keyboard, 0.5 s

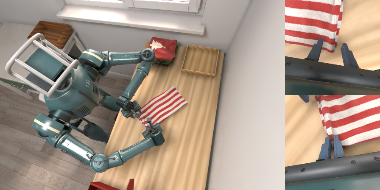R -109 1029 256, -30 83 47, 84 0 55, 8. L -185 1014 346, 18 98 -1, -83 15 -54, 46. Base. Camera 1045, -13 89 43, 99 14 0

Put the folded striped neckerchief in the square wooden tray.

R> x3 L> f11 s1
